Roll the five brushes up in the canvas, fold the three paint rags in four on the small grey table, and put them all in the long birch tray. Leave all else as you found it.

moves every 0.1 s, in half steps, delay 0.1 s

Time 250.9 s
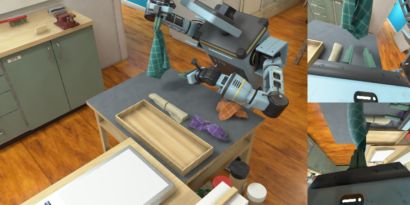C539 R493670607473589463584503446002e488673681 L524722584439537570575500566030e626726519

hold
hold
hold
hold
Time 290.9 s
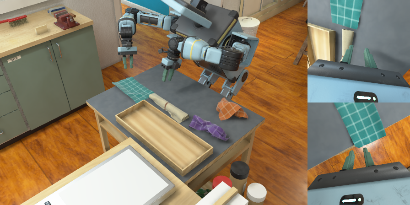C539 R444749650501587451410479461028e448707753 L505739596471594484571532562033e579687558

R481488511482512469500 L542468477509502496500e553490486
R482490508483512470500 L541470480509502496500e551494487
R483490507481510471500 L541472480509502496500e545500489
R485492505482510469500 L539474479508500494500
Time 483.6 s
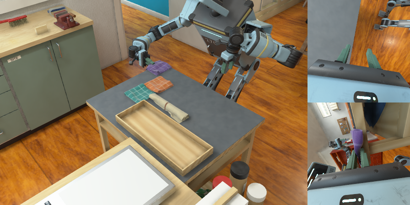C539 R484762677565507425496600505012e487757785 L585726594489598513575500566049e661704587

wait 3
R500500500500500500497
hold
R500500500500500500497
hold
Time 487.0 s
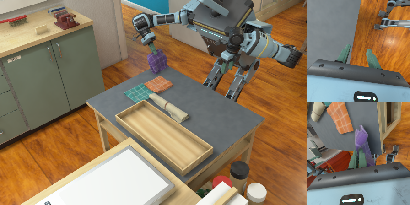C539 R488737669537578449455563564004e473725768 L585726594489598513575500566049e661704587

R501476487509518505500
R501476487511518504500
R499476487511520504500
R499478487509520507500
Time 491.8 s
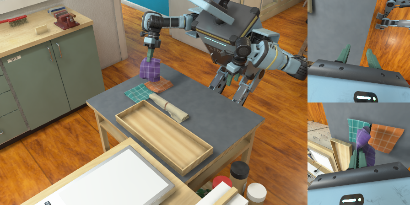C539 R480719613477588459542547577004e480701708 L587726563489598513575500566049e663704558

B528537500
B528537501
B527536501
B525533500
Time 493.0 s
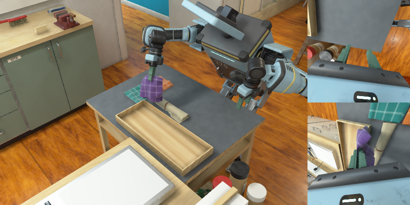C539 R483719569477588459542547577004e483701662 L591726519489598513575500566049e666704513

hold
hold
hold
hold
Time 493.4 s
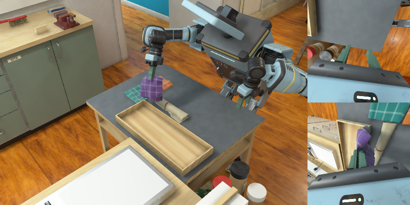C539 R483719569477588459542547577004e483701662 L591726519489598513575500566049e666704512

hold
hold
hold
hold
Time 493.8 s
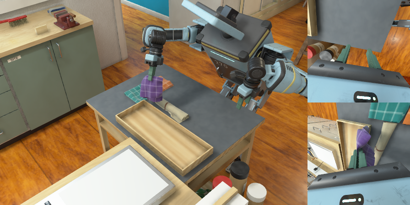C539 R483719569477588459542547577004e483701661 L591726519489598513575500566049e666704512

hold
hold
hold
hold
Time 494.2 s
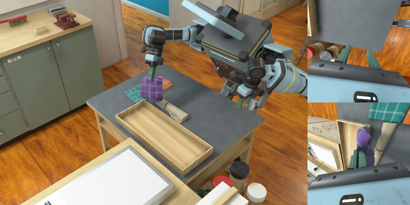C539 R483719569477588459542547577004e483701661 L591726519489598513575500566049e666704512

hold
hold
hold
hold
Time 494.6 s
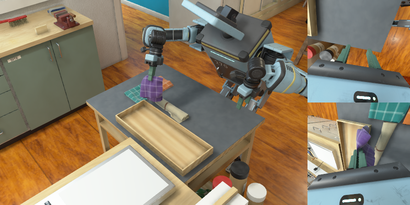C539 R483719569477588459542547577004e483701661 L591726519489598513575500566049e666704512

hold
hold
hold
R493500490498504501500
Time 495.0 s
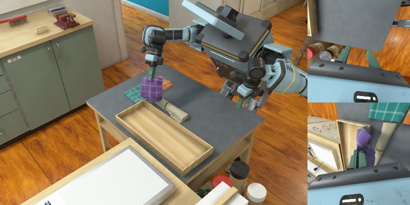C539 R483719569477588459542547577004e483701661 L591726519489598513575500566049e666704512

R486500478497508503500
R482500469495512504500
R479500461495514504500
R475500457493516505500
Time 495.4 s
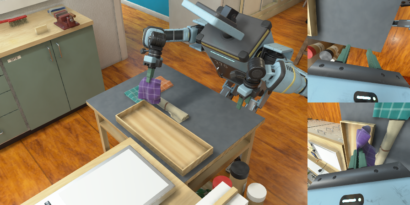C539 R480719564473587458546550573004e484701658 L591726519489598513575500566049e666704512

R473500453492516506500
R470500452492516506500
R470500452493516505500
R472500456493514505500e521490463
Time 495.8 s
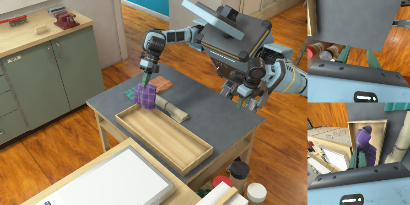C539 R474719553465583458553555564004e487701650 L591726519489598513575500566049e666704512

R473500459493512505500
R473500464493510505500
R472504466495508504500
R471506469495506504500
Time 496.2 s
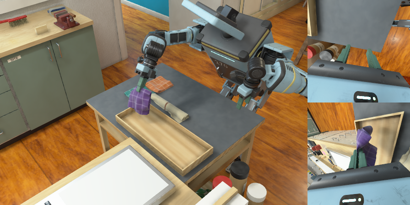C539 R468719544458580458557560557004e493700641 L591726519489598513575500566049e666704512

R470508467496504506500
R471508469496504506500
R471506469495504504500
R472508471495504504500
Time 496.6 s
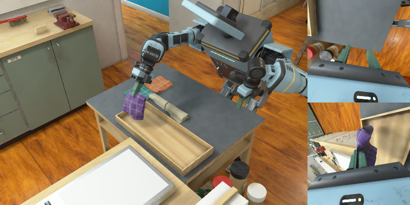C539 R462721538454578457556563554004e497701636 L591726519489598513575500566049e666704512

R475508472495504504500
R477508473497504503500
R479506476497504503500
R483504481
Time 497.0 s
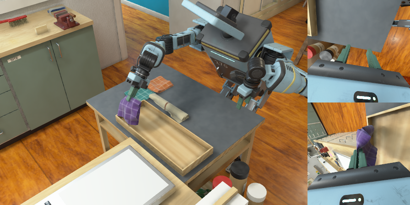C539 R457723532451576456556565551004e503701628 L591726519489598513575500566049e666704512

R485502487497502503500
R492500492
R497500497
hold
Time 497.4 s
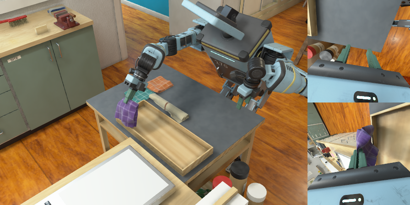C539 R455723529450574456556567549004e508701624 L591726519489598513575500566049e666704512

hold
hold
hold
hold
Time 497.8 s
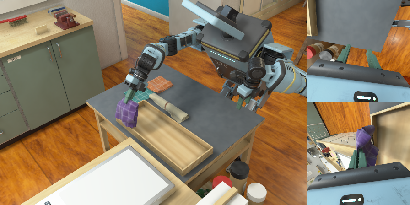C539 R455723529450574456556567549004e508701624 L591726519489598513575500566049e666704512

R501500502
hold
hold
hold
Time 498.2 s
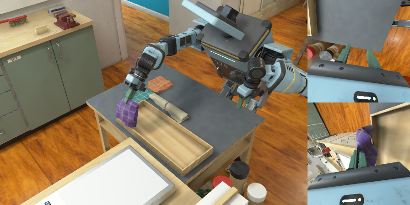C539 R455723529450574456556567549004e508701624 L591726519489598513575500566049e666704512

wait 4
R493502494497500503500
R485504487492500508500
R481506482490500511500
R479506481489500514500
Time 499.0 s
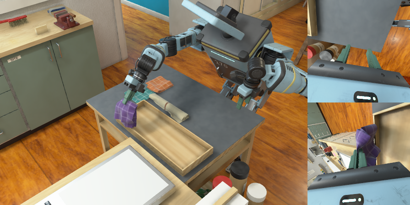C539 R453724527447571453553571547004e508702624 L591726519489598513575500566049e666704512

R479508483489500514500
R482510484490500513500
R489516490491500510500
R498522496494500507500
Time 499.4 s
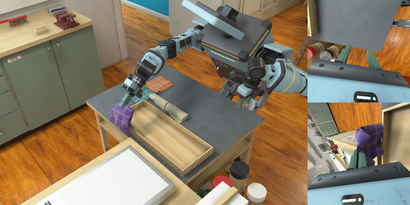C539 R449726524441562448546579541004e507705624 L591726519489598513575500566049e666704512

R498528501495500504500e479514516
R500530500495500504500e482512519
R500528500495500504500
R502524499
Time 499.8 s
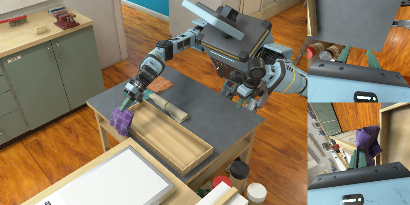C539 R449731524438557446543582538004e503709627 L591726519489598513575500566049e666704512

R504522505
R508514508
R512512512502500499500
R515510513
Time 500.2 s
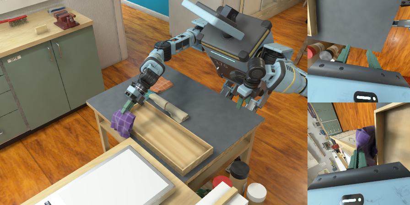C539 R450735525438557446543582537004e500711630 L591726519489598513575500566049e666704512

R519508514501500497500
R518508516
R518508516502500499500
R518510516504500498500
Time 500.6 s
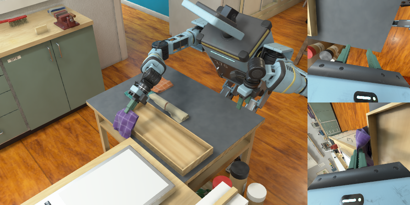C539 R454737528439558446544582538004e497712634 L591726519489598513575500566049e666704512

R520510515503500497500
R520510515504500494500
R521510517506500493500
R521510517506500493500e491494515
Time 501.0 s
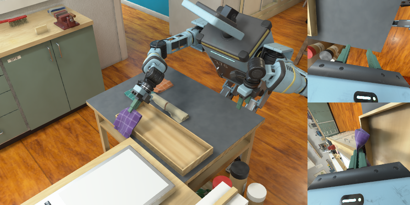C539 R458739531440561448546579540004e494713637 L591726519489598513575500566049e666704512

R519510518504500494500e490494513
R517510514504500494500
R516508513505500496500
R513508510505500496500
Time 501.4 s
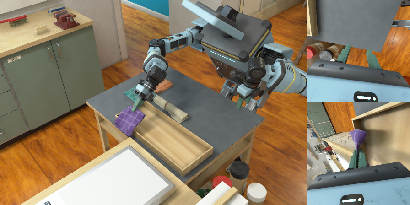C539 R462742535443565450549576543004e492713640 L591726519489598513575500566049e666704512

hold
R501500502
hold
hold
hold
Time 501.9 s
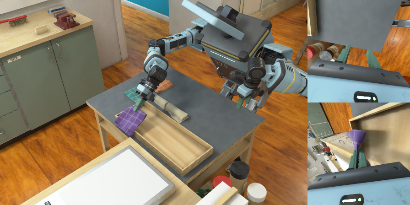C539 R463742536444567451550574544004e492713640 L591726519489598513575500566049e666704512

R505502502503500497500
R509504507504500494500
R514506511506500493500
R518510516509500490500
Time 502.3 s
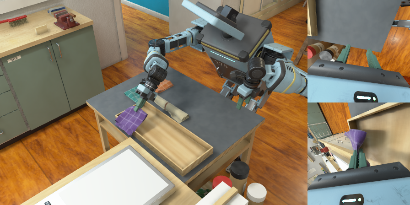C539 R464743537446569453552572546004e492713640 L591726519489598513575500566049e666704512

R521510517510500489500
R521510517510500489500
R518510516509500490500
R517510514509500490500
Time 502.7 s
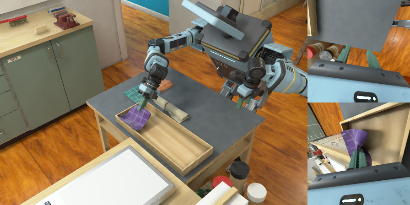C539 R468745541452577458558564551004e491713641 L591726519489598513575500566049e666704512

R515510513510500489500
R514510511510500489500e503492497
R514510511509500490500
R514510511509500490500
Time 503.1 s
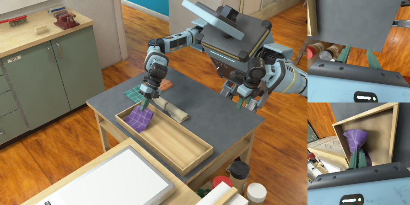C539 R472747544458583463562556555004e491712641 L591726519489598513575500566049e666704512

R513510510510500487500
R513510510510500487500
R511508510509500490500
R508508509508500492500
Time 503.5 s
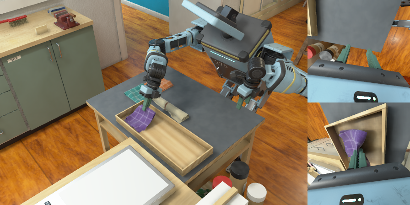C539 R474749546465589469566546559004e492712640 L591726519489598513575500566049e666704512

R508508508506500493500
R506506504504500494500
R503502503
hold
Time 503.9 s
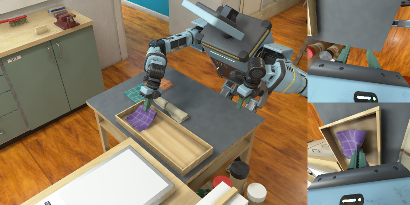C539 R476751547470591473568541560004e493713639 L591726519489598513575500566049e666704512

hold
hold
R500506500502502499500
R500512500
R503516501503500497500
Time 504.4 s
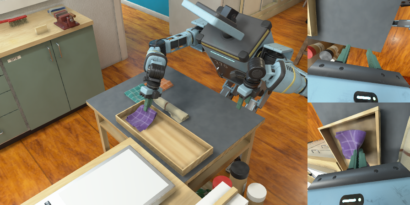C539 R476751548470592474569540560004e493713639 L591726519489598513575500566049e666704512

R503518501
R501520502503500497500
R501520502503500497500
R503516501503500497500
